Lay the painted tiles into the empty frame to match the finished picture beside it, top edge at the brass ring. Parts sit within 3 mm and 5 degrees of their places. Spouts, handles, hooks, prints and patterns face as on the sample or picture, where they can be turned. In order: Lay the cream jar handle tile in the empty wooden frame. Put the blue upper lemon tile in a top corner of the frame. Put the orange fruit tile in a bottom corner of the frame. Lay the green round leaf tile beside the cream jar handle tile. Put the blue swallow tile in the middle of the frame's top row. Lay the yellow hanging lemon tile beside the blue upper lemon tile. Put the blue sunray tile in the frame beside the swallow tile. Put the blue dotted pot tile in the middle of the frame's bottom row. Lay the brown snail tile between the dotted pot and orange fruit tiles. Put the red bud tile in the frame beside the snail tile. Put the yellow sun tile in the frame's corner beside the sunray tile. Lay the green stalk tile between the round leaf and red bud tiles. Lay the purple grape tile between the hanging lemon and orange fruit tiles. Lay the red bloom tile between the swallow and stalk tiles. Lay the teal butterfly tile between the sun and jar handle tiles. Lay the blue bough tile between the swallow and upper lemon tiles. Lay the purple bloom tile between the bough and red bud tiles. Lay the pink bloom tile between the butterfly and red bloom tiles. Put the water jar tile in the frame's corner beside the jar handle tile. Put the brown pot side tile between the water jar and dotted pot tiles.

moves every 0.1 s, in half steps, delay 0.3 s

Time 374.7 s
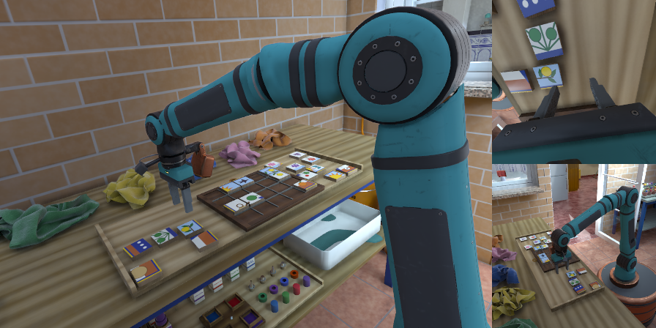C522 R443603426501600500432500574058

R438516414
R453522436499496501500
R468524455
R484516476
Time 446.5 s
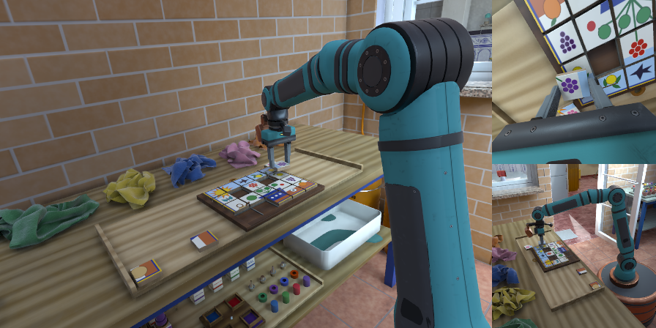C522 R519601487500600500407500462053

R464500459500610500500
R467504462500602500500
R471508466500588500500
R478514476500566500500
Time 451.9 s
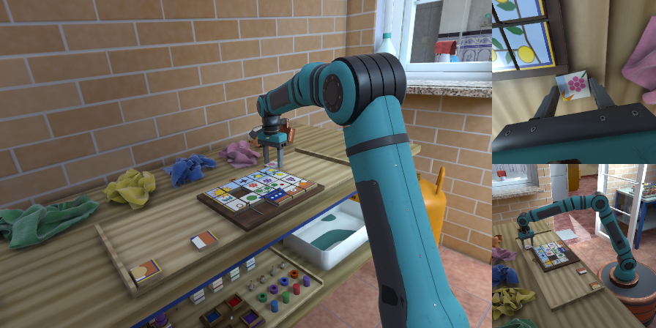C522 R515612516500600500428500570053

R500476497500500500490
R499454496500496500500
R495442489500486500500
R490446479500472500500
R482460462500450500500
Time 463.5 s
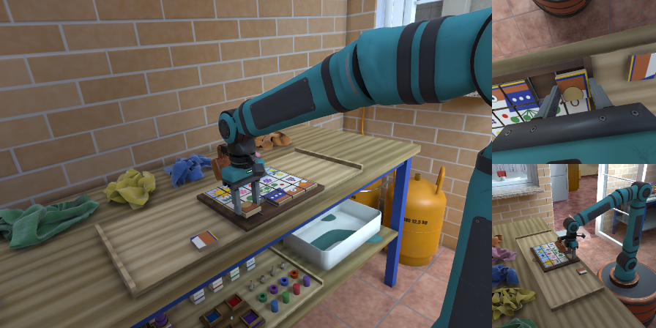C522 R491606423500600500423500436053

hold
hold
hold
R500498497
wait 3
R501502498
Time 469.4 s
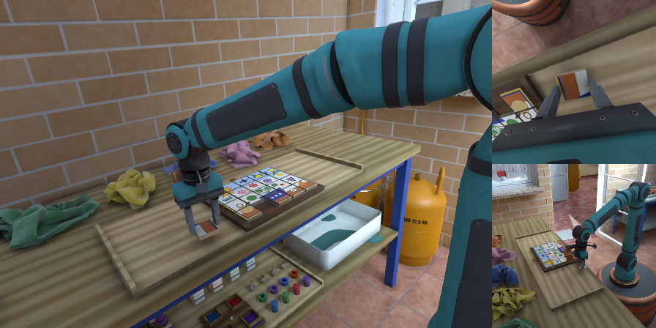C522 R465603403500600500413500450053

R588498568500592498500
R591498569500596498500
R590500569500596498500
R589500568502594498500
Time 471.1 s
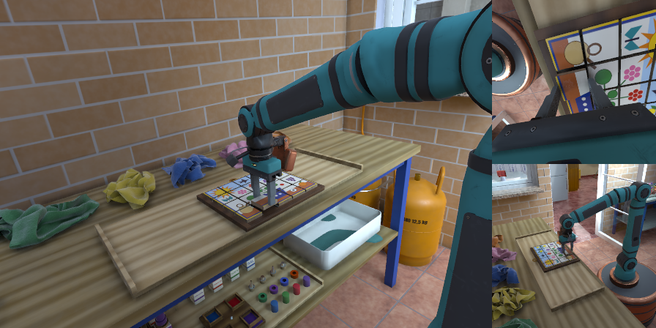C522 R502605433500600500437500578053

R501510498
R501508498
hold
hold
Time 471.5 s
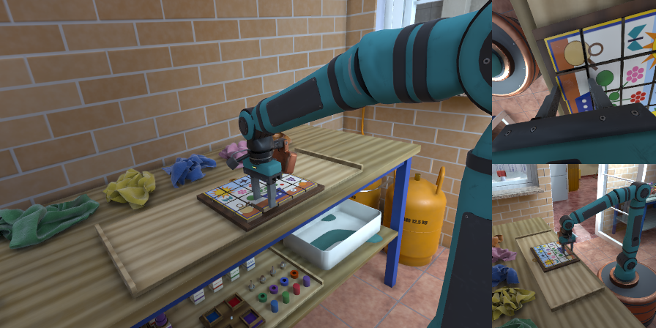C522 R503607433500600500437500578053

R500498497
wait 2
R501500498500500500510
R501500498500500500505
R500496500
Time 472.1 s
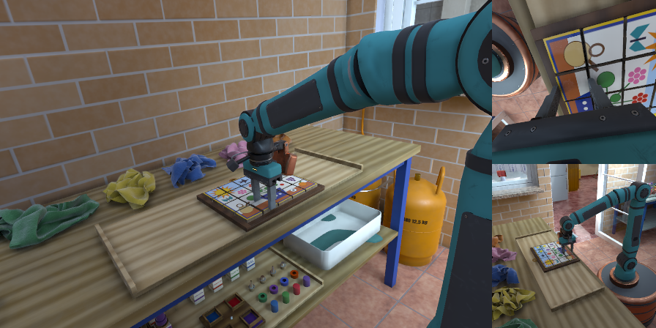C522 R503608433500600500437500578053

R500486500
R501470498
R501446498
R500426500500500500510
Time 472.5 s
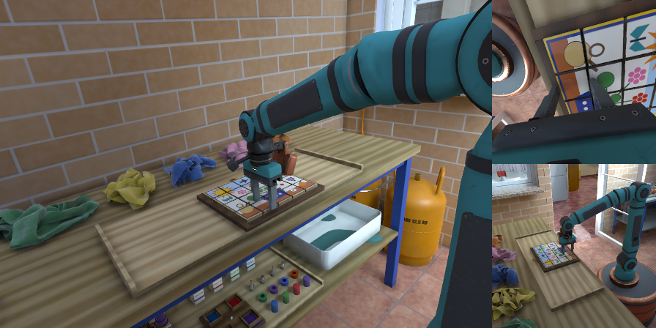C522 R503608433500600500437500578058

R499410507
R496402520500500500517
R494400539
R490404556500500500510
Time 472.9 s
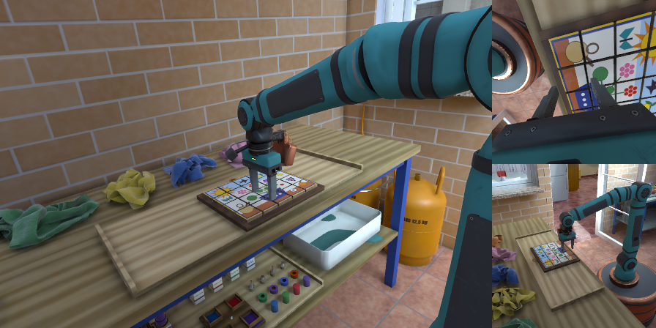C522 R503601433500600500437500578062

R488414572
R487426580500500500511
R487444580
R488456572500500500510
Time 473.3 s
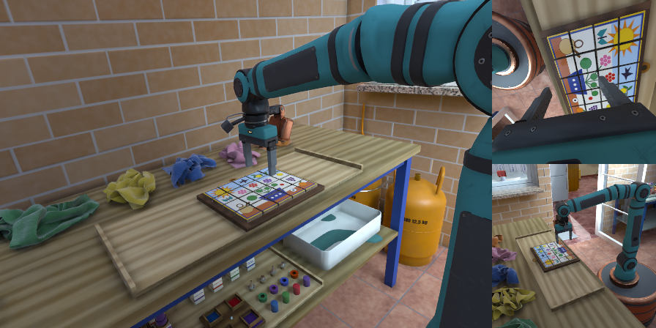C522 R501582440500600500437500578089

R490470556
R493480541
R496488520
hold
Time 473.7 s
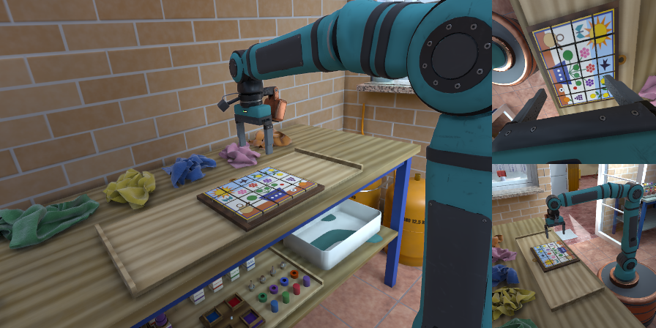C522 R499572454500600500437501578110

hold
hold
hold
hold
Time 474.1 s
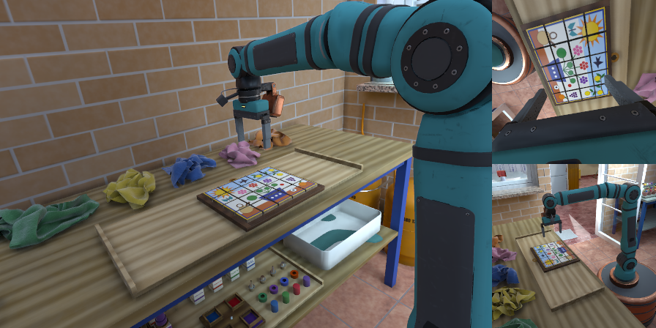C522 R498570458500600500437501578110

hold
hold
hold
hold
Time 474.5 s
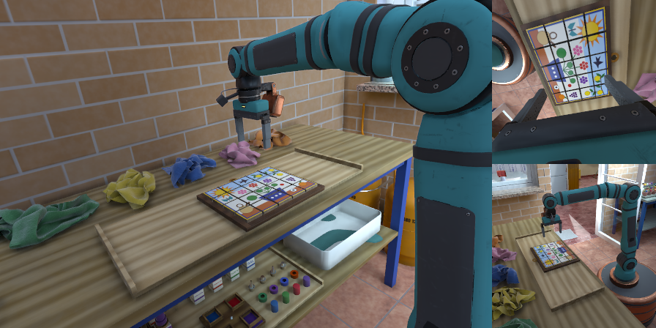C522 R498570458500600500437500578110

hold
hold
hold
hold
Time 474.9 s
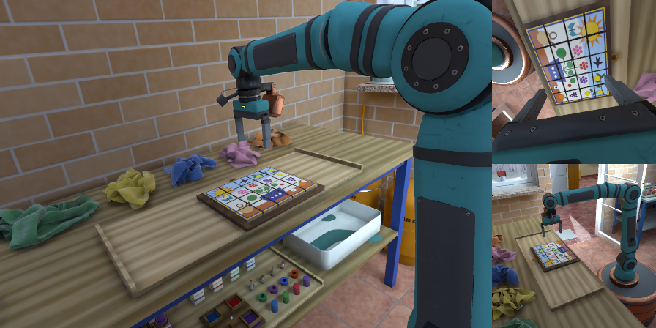C522 R498570458500600500437500578110

done
